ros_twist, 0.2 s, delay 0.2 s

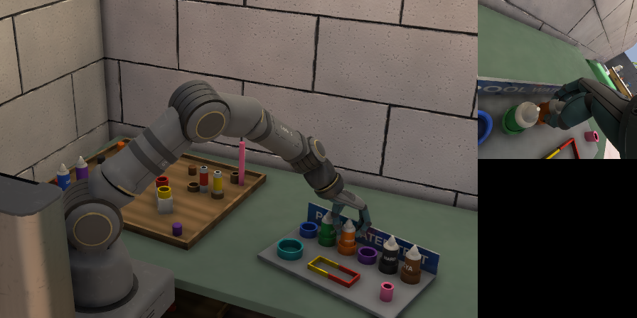R 484 -362 925, -2 -1 -100, 43 -90 0, 25, tips 14 21 104, 20 58 105, 6 58 105. Base. Camera -744 -634 1692, 82 36 -44, 41 -91 2

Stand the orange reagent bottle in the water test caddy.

twist: {linear: {x: 0.000, y: 0.000, z: 0.004}, angular: {x: 0.00, y: 0.00, z: 0.02}}
gripper: {position: 0.027}
thumb: {thumb_x: 0.000, thumb_y: -0.015, thumb_z: 0.003}
index: {index_x: 0.001, index_y: 0.016, index_z: 0.001}
middle: {middle_x: 0.000, middle_y: 0.018, middle_z: 0.003}
cmd_vel: {linear: {x: 0.000, y: 0.000}, angular: {z: 0.00}}
